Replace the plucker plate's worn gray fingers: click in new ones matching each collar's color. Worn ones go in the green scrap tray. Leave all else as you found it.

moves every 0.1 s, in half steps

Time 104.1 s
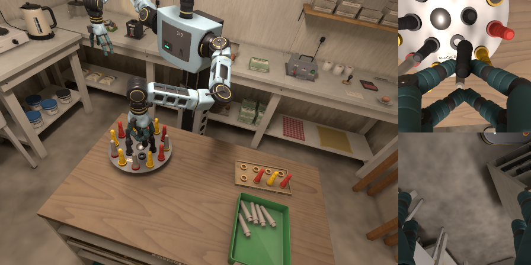C544 R385643537500600500576500435112t519434631i519566631m481566631r481434631e408573609 L461664398501600501593500464009t519511630i519486630m481495628r481505628e534622420

L465576503
L486556500
L499534501
hold
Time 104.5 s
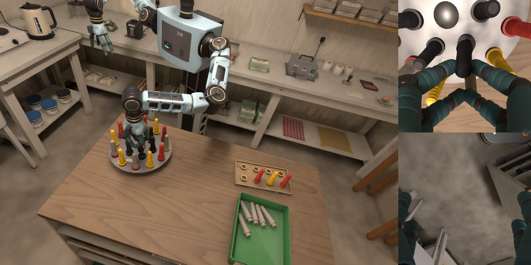C544 R385643537500600500576500435112t519434631i519566631m481566631r481434631e408573609 L458673398500600500593500463009t519512630i519486630m481495628r481505628e530625421

hold
hold
hold
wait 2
L506498500
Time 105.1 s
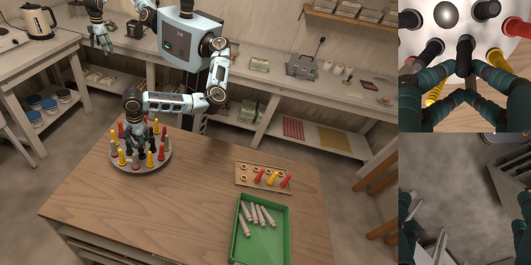C544 R385643537500600500576500435112t519434631i519566631m481566631r481434631e408573609 L458673398500600500593500463010t519512630i519486630m481495628r481505628e531626421

hold
L506500500
hold
hold
hold
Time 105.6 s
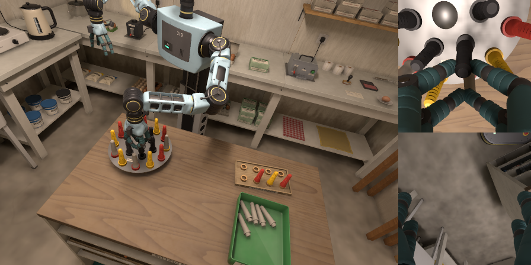C544 R385643537500600500576500435112t519434631i519566631m481566631r481434631e408573609 L458673398500600500593500463010t519512630i519486630m481495628r481505628e531626421

L503506500
L504514498
L504522498
L503524500
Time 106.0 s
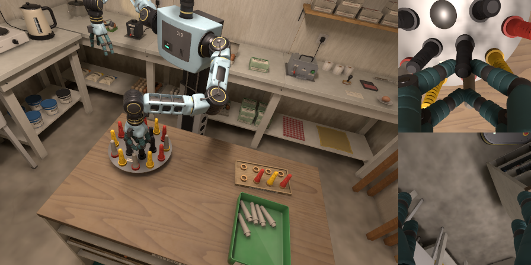C544 R385643537500600500576500435112t519434631i519566631m481566631r481434631e408573609 L458676398500600500593500463010t519512630i519486630m481495628r481505628e531626421

L503522500
L503520500
hold
hold
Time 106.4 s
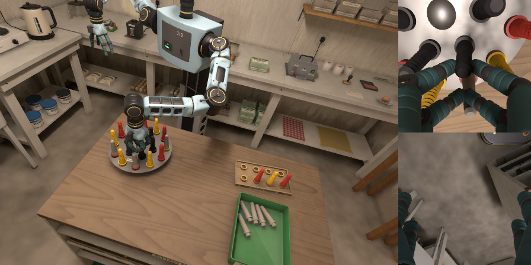C544 R385643537500600500576500435112t519434631i519566631m481566631r481434631e408573609 L458679398500600500593500463010t519512630i519486630m481495628r481505628e531628422

hold
L501500501
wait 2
L503508500t499474485i501542468m500532475r500469475
L504516498t499473484i501542467m500532474r500468474
